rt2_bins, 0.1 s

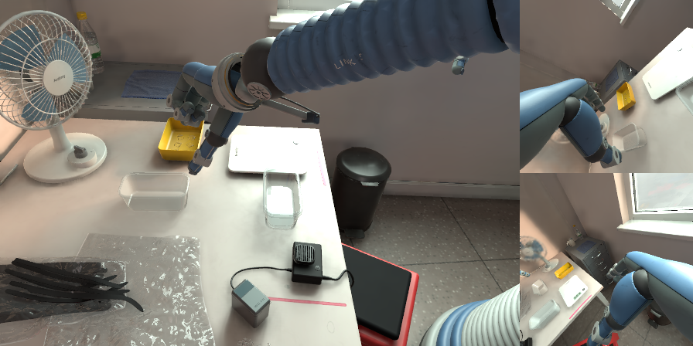R 673 -16 278, 0 73 -68, 96 -20 -21, 154, tips 26 -17 196, 37 167 199, 7 168 200, -22 168 194. L 865 610 213, 34 33 -88, -86 49 -15, 77, tips 27 -5 198, 26 -145 200, 11 -70 120, -18 -64 107. Camera 341 956 672, 51 -55 -66, -70 -71 5

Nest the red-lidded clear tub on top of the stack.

0 128 128 128 128 128 128 0 128 128 128 128 128 128 128 128 128 128 128 128 136 131 119 135 132 117 127 128 128 128 128 128 128 128 128 128 128 128 128
